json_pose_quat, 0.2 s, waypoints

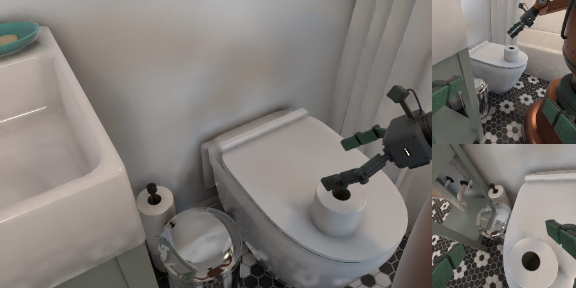R 233 -491 647, 73 -8 -68, -25 -95 -16, 138. L 470 46 742, -33 -85 -42, -88 44 -19, 138. Camera 317 61 1194, 21 -70 -69, -97 -26 -4
{"right": {"position": [0.233, -0.491, 0.647], "rotation": [0.022, -0.905, 0.150, -0.398], "gripper": 0.138}, "left": {"position": [0.470, 0.046, 0.742], "rotation": [0.410, 0.399, -0.741, 0.351], "gripper": 0.138}}

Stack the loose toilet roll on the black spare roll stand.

{"right": {"position": [0.203, -0.488, 0.623], "rotation": [-0.006, -0.933, 0.179, -0.313]}}
